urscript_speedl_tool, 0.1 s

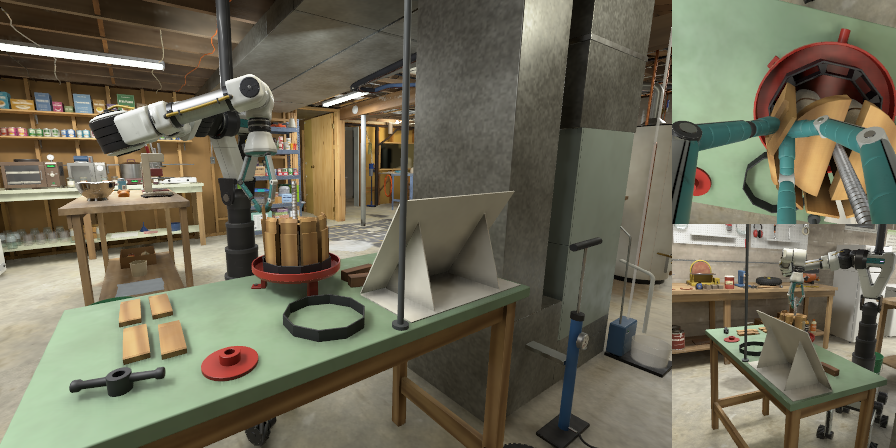R -197 115 891, 2 100 -6, 97 -1 23, 3, tips 0 -10 198, 4 5 197, -4 6 197. Base. Camera 342, 0 18 98, 100 1 0

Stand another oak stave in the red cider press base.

speedl(in_tool([-0.023, 0.012, 0.023, 0.11, 0.08, 0.00]), a=5)
rq_move(229)
set_thumb([0.000, 0.000, 0.000])
set_index([0.000, 0.000, 0.000])
set_middle([0.000, 0.000, 0.000])
set_base([0.000, 0.000, 0.00])
